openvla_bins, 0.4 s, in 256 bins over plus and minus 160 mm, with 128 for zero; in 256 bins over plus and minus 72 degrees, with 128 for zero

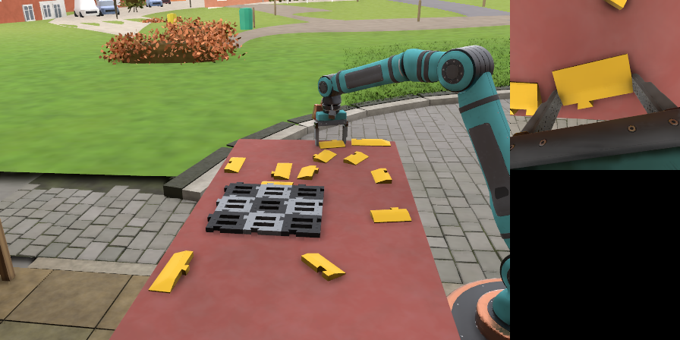R 300 -112 1874, 4 93 36, -99 8 -10, 99. Base. Camera 1407, -4 -93 -37

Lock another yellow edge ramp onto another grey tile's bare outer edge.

126 108 111 128 126 127 204 128 128 128
